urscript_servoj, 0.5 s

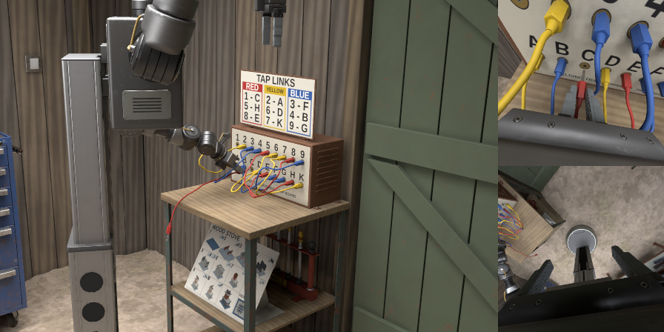R joints 161 9 -124 113 -40 57 -161, 378 -77 1444, 0 0 -100, 0 -100 0, 110. L joints -20 41 8 90 -6 -31 -125, 429 633 893, 67 36 -65, 48 -88 1, 17. Torso joints 929. Base. Camera 12 -1576 1510, 20 95 -26, 98 -20 2
servoj([2.8085, 0.1587, -2.1558, 1.9734, -0.7039, 0.9914, -2.8115]) # right
rq_move(0) # right
servoj([-0.3505, 0.7084, 0.1379, 1.5634, -0.1030, -0.5391, -2.1821]) # left
rq_move(215) # left
set_torso([0.929])
set_base([0.000, 0.000, 0.0000])

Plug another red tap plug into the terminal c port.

servoj([2.8077, 0.1576, -2.1565, 1.9717, -0.7040, 0.9918, -2.8124]) # right
servoj([-0.3106, 0.7123, 0.1211, 1.5245, -0.1037, -0.5312, -2.1925]) # left
rq_move(255) # left
set_base([0.000, 0.000, 0.0003])
